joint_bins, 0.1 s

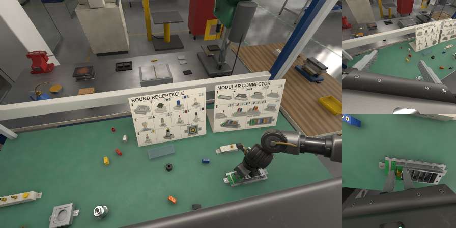R joints 30 62 -75 112 -59 -37 -76, 285 -390 68, 0 0 -100, 35 -94 0, 21. L joints 69 130 -90 131 -12 23 -113, 307 508 474, 77 -41 -49, -53 -84 -13, 110. Torso joints 940. Base. Head -11 52. Camera 124 -14 829, 61 -12 -79, -19 -98 0

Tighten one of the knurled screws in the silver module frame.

128 128 128 128 128 128 128 0 128 128 128 128 128 128 128 255 128 128 128 128 128 128
